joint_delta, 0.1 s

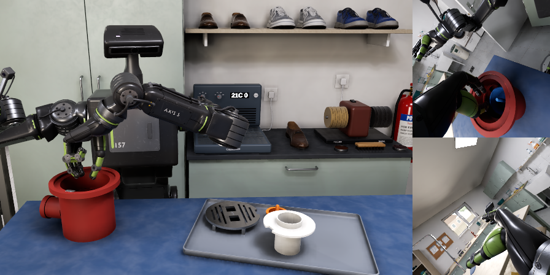R joints 44 72 -19 139 -1 -79 146, 473 -358 320, 97 21 13, 17 -95 28, 96, tips 15 -12 123, 21 106 124, 4 106 125, -13 107 122, -28 104 102. L joints 96 12 -66 81 108 -80 -44, 446 -86 146, 19 -8 -98, 38 92 0, 20, tips 15 -29 124, 24 -64 125, 6 -65 125, -10 -40 66, -21 -39 60. Torso joints 319. Camera 1288 106 488, -95 10 -30, 11 99 0

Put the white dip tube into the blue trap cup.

R504498499499503499496500 L522492511476513480500501t500500500i500500500m500499500r500500500l500500500 T498
